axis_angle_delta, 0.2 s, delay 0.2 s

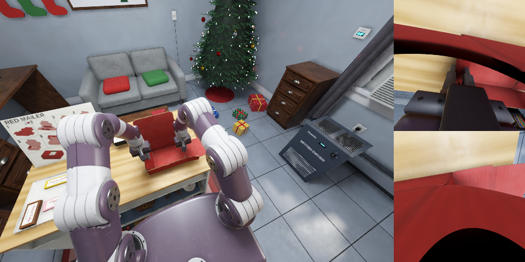R 482 -116 818, -1 -1 -100, 3 -100 1, 6. L 473 113 865, 0 0 -100, 0 -100 0, 20. Base. Head -21 49. Camera 15 -28 1546, 61 -23 -76, -36 -93 0

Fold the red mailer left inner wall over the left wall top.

right position: 0.1 0.1 0.0; rotation: 0.76 -0.66 0.00 1.0; gripper: 0.0
left position: 0.0 0.1 -0.3; rotation: 0.97 -0.04 0.22 0.6; gripper: 0.9
base: 0.0 0.0 0.0
